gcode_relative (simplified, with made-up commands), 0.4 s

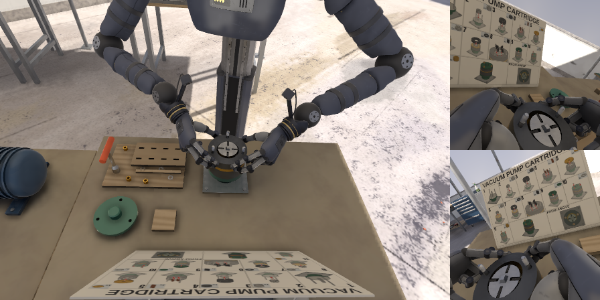R 406 44 962, -7 86 -50, 100 8 0, 91, tips 14 -6 124, 23 102 124, 6 98 125, -10 43 56, -22 41 51. L 399 108 962, 7 -86 -51, -100 -8 0, 90, tips 14 4 124, 23 -103 125, 5 -100 125, -10 -43 56, -22 -42 51. Base. Camera 864 145 1490, -65 -11 -75, -23 97 6

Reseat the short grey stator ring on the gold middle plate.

T1 G91 G1 X0.0 Y0.0 Z0.0 A0.0 B0.0 C0.0 S75.9
T2 G91 G1 X0.0 Y0.0 Z0.0 A0.0 B0.0 C0.0 S75.4
